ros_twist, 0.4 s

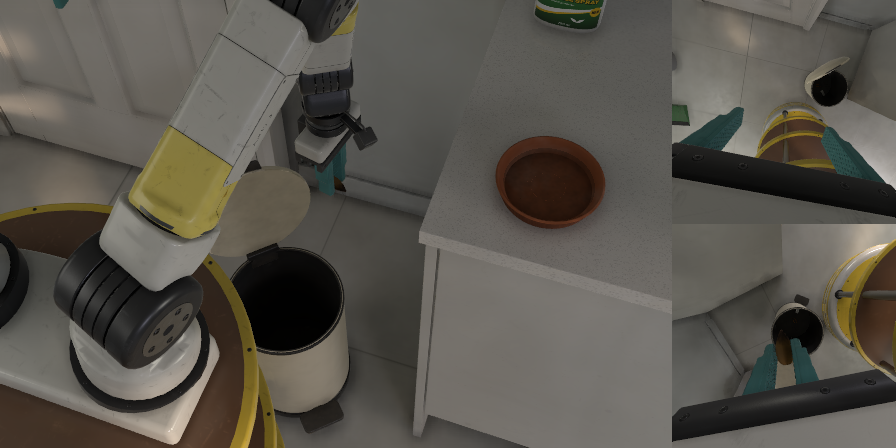R 499 -221 796, 0 0 -100, -98 21 0, 21. L 468 211 1106, 0 0 -100, 0 -100 0, 110. Camera -260 -567 1936, 50 23 -84, 35 -94 -5

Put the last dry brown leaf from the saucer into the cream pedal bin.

right_twist: {linear: {x: -0.013, y: 0.089, z: -0.218}, angular: {x: 0.00, y: 0.00, z: -0.16}}
right_gripper: {position: 0.019}
left_twist: {linear: {x: 0.000, y: 0.001, z: 0.000}, angular: {x: 0.00, y: 0.00, z: 0.00}}
left_gripper: {position: 0.110}
